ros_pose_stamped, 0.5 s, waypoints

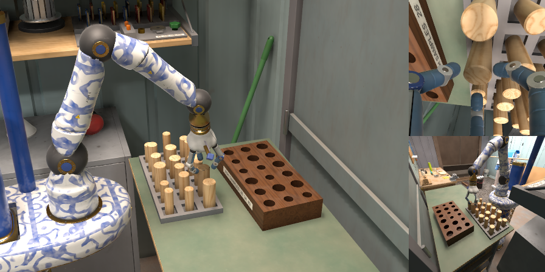R 468 15 129, 14 21 -97, -82 57 1, 48, tips 0 -32 146, 28 16 146, -28 16 147. Base. Camera -35 -1300 989, 32 82 -48, 93 -36 0
pose: {position: {x: 0.4682, y: 0.0146, z: 0.1289}, orientation: {x: -0.462, y: 0.878, z: 0.063, w: 0.110}}
gripper: {position: 0.0483}
thumb: {thumb_x: 0.0000, thumb_y: -0.0325, thumb_z: 0.1464}
index: {index_x: 0.0277, index_y: 0.0163, index_z: 0.1463}
middle: {middle_x: -0.0275, middle_y: 0.0161, middle_z: 0.1466}
base: {forward: 0.0000, left: 0.0000, turn_left: 0.000}

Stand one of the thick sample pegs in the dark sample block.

pose: {position: {x: 0.4676, y: 0.0150, z: 0.0980}, orientation: {x: -0.461, y: 0.879, z: 0.056, w: 0.109}}
gripper: {position: 0.0354}
thumb: {thumb_x: 0.0000, thumb_y: -0.0258, thumb_z: 0.1463}
index: {index_x: 0.0220, index_y: 0.0131, index_z: 0.1463}
middle: {middle_x: -0.0208, middle_y: 0.0123, middle_z: 0.1466}
base: {forward: 0.0003, left: 0.0000, turn_left: 0.000}
